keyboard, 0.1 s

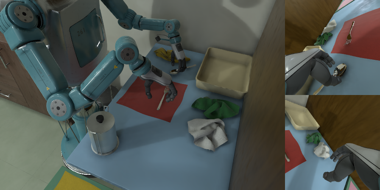R 58 550 559, 0 100 0, 99 0 -11, 49, tips 15 15 124, 21 79 125, 4 79 125. L 187 741 984, -4 100 5, -51 -6 86, 45, tips 15 -17 124, 21 -77 125, 4 -77 125. Base. Camera 1582, 0 70 72, 100 0 0

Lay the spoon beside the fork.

R> x1 L> z11
